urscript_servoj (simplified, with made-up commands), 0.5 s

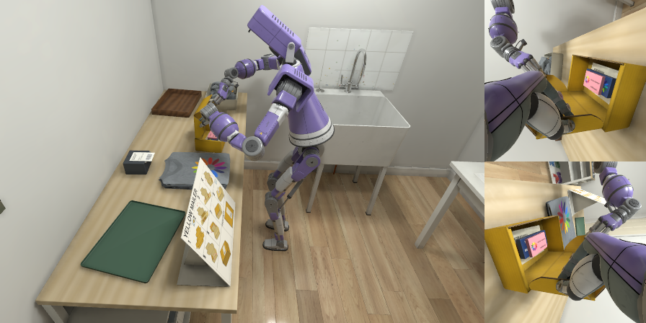R joints 78 63 -71 112 98 -37 -89, 488 -128 986, 64 21 -74, -32 95 -1, 0, tips 16 36 123, 18 48 124, 4 50 124, -12 58 120. L joints 46 45 -26 112 82 -64 -89, 489 125 986, 64 -21 -74, 32 95 1, 0, tips 16 -35 123, 21 -47 123, 4 -50 123, -13 -58 121. Torso joints 479. Base. Camera 63 1488 1796, 12 -79 -60, -99 -16 3
right: servoj([1.3571, 1.0962, -1.2374, 1.9633, 1.7167, -0.6505, -1.5568])
right: rq_move(255)
right: set_thumb([0.016, 0.036, 0.123])
right: set_index([0.018, 0.048, 0.124])
right: set_middle([0.004, 0.050, 0.124])
right: set_ring([-0.012, 0.058, 0.120])
left: servoj([0.8110, 0.7892, -0.4549, 1.9556, 1.4354, -1.1158, -1.5550])
left: rq_move(255)
left: set_thumb([0.016, -0.035, 0.123])
left: set_index([0.021, -0.047, 0.123])
left: set_middle([0.004, -0.050, 0.123])
left: set_ring([-0.013, -0.058, 0.121])
set_torso([0.479])
set_base([0.000, 0.000, 0.0000])

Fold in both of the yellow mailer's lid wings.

right: servoj([1.1142, 1.1048, -1.2102, 2.2258, 0.6026, -0.4680, -0.6052])
right: set_thumb([0.017, 0.057, 0.115])
right: set_index([0.019, 0.036, 0.118])
right: set_middle([0.004, 0.045, 0.122])
right: set_ring([-0.012, 0.057, 0.120])
left: servoj([0.5321, 0.7640, -0.4525, 2.2253, 0.8842, -0.8303, -1.2201])
left: set_thumb([0.016, -0.056, 0.116])
left: set_index([0.019, -0.034, 0.117])
left: set_middle([0.005, -0.046, 0.122])
left: set_ring([-0.013, -0.057, 0.120])
set_torso([0.478])
set_base([0.000, 0.000, 0.0001])
